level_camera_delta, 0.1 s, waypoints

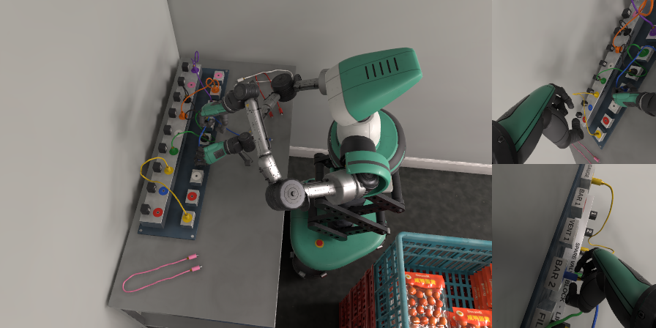R -222 1354 874, -73 45 52, -61 -7 -79, 12, tips 16 28 106, 17 67 108, 6 44 67, -10 42 58, -22 41 52. L -138 1072 783, -18 92 -34, 89 1 -45, 11, tips 17 -28 106, 18 -65 108, 6 -44 74, -10 -40 66, -22 -39 60. Base. Camera 1412, -2 86 52, 100 2 0

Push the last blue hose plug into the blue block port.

R502500500500500500499t501500501i500499500m500499507r500499507l501498507 L500501501500500500501t500501500i500500500m500499500r500500500l500500500 B500500500
